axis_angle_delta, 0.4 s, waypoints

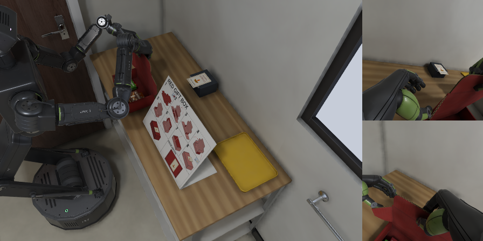R 576 66 236, -4 34 -94, 99 16 2, 0, tips 16 39 123, 17 51 125, 4 50 124, -13 48 122, -27 49 110. L 586 198 174, 2 -84 -53, -100 -3 0, 45, tips 15 -19 124, 21 -78 126, 4 -79 125, -12 -79 122, -27 -81 109. Base. Camera 224 -1043 1188, 29 54 -79, 90 -44 3

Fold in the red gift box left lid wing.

right position: 0.1 0.0 -0.4; rotation: -0.45 0.64 -0.62 0.4; thumb: 0.3 2.6 -1.3; index: 0.2 -1.8 -0.8; middle: 0.1 -0.5 -0.2; ring: 0.1 -0.5 -0.2; little: 0.0 0.0 0.0
left position: -2.2 -2.2 0.0; rotation: 0.62 0.43 -0.66 0.3; gripper: 5.2; thumb: 0.0 0.7 0.1; index: 0.0 0.0 0.0; middle: 0.0 0.0 0.0; ring: 0.0 0.0 0.0; little: 0.0 0.0 0.0
base: 0.1 -0.1 0.0
